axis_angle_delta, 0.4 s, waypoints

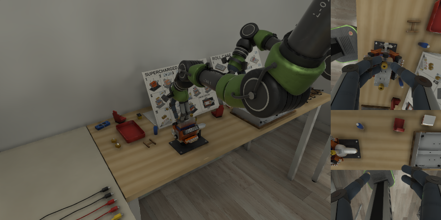R 444 -267 1011, 0 0 -100, -24 -97 0, 65, tips 0 -42 145, 12 40 146, -12 40 146. L 568 -20 939, 0 0 -100, 95 -30 0, 17, tips 0 18 145, 12 -16 147, -12 -17 146. Base. Camera 114 616 1421, 55 -67 -50, -78 -62 -3

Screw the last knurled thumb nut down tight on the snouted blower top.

right position: 0.0 0.0 0.0; gripper: 6.5; thumb: 0.0 0.0 0.0; index: 0.0 0.0 0.0; middle: 0.0 0.0 0.0
left position: -0.2 0.1 0.4; rotation: 0.00 0.00 1.00 46.5; gripper: 1.7; thumb: 0.0 0.0 0.0; index: 0.0 0.0 0.0; middle: 0.0 0.0 0.0
base: 0.0 0.0 0.0
